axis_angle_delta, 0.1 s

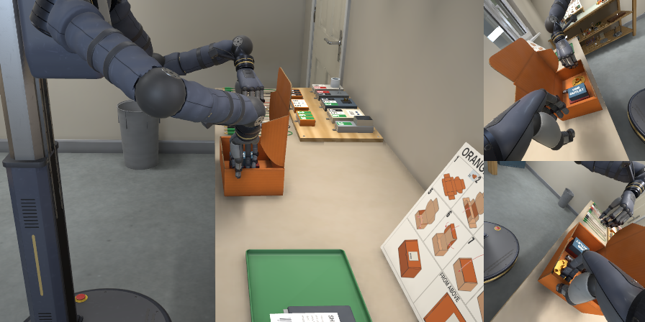R 460 -120 911, 2 -5 -100, -8 100 -5, 3, tips 16 36 124, 21 55 125, 5 54 125, -13 53 122, -28 51 109. L 488 189 976, -7 -12 -99, -28 95 -9, 30, tips 15 -24 124, 21 -69 125, 4 -69 125, -13 -70 121, -27 -71 110. Base. Camera 385 -1423 1505, 6 92 -40, 100 -5 3

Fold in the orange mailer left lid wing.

right position: 0.0 -0.3 -1.3; rotation: -0.38 0.79 -0.48 0.9; gripper: 0.0; thumb: 0.6 4.1 -2.5; index: -0.2 -2.2 -1.2; middle: 0.0 -1.3 -0.7; ring: 0.1 -0.6 -0.2; little: 0.1 -0.1 0.0
left position: 1.1 2.7 0.9; rotation: -0.39 0.33 0.86 9.4; gripper: 3.0; thumb: 0.0 0.0 0.0; index: 0.0 0.0 0.0; middle: 0.0 0.1 0.0; ring: 0.0 0.0 0.0; little: -0.1 0.1 0.0
base: 0.0 0.0 0.0
